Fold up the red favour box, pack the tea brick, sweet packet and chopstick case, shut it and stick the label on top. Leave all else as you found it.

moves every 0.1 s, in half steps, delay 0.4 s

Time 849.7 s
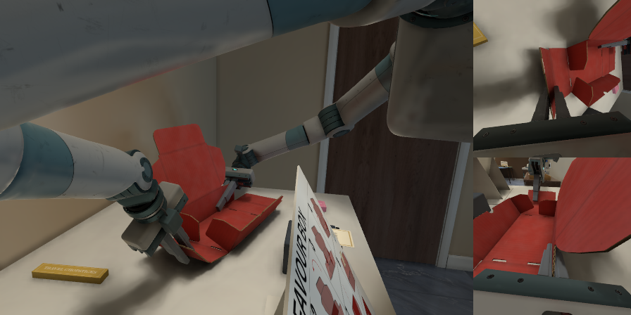C513 R485595471461547421412506547003e585526503 L475590396527583549540444572012e450501285

L503468503506500498500
L508446512512500492500
L514434522518500490500
L516436525518502490512
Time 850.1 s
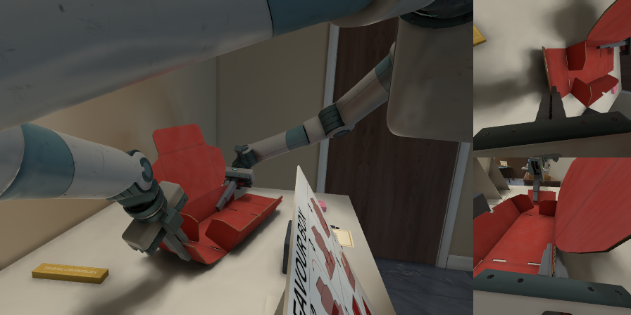C513 R485595470460547421412506548003e585526503 L475590396527582550540443572003e450501285

L512456521515502493500
hold
L502492509503500497500
L506500508
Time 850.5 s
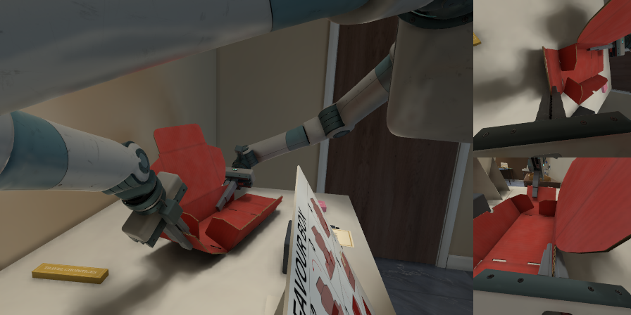C513 R485595470460546420412506547003e585526503 L476583398530578555537437568008e450499283

L515508518502500499500
L526520525504500499500
L530534530506500498500
L529538528
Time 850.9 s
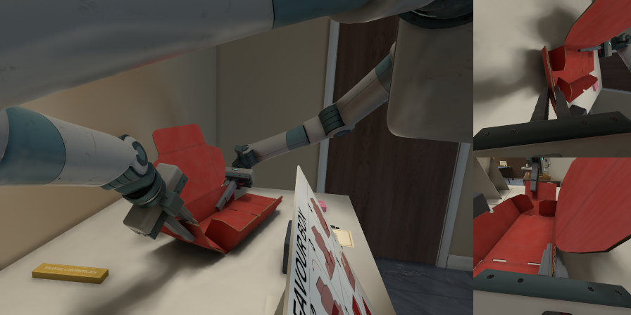C513 R485595470460547421412506548003e585526503 L477579400532574559536433565015e450498282

L522530520503500497500
hold
hold
L503502503
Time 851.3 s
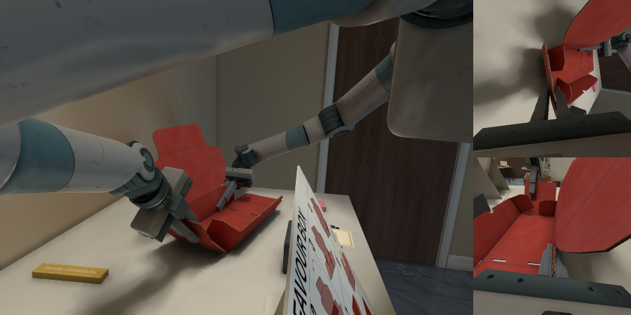C513 R485595470460547421412506547003e585526503 L480582403533573560535431564015e450500284

hold
hold
L519498497506512519517
L533496493510524539533
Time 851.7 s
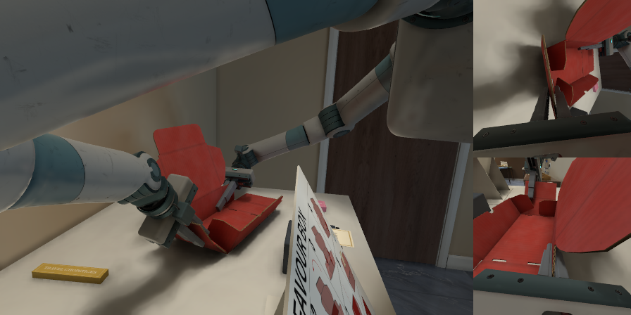C513 R485595470461547421412506547003e585526503 L482585405533572561535431563015e451504286

L540496492512534555500
L536496496515538561508
L528498500515540561500
L523502499515542561505e507518502
